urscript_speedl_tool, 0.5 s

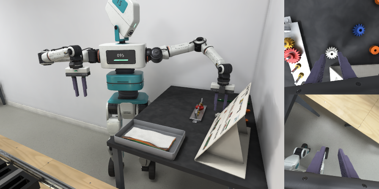R -381 356 983, -1 100 0, -100 -1 8, 40. L 479 484 993, 0 100 -1, 89 0 -46, 38. Base. Camera 538, -1 35 94, 100 3 0

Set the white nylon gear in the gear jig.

speedl(in_tool([0.000, 0.000, 0.000, 0.00, 0.00, 0.00]), a=5) # right
rq_move(176) # right
speedl(in_tool([0.001, 0.001, 0.041, 0.00, 0.00, 0.00]), a=5) # left
rq_move(179) # left
set_base([0.000, 0.000, 0.000])
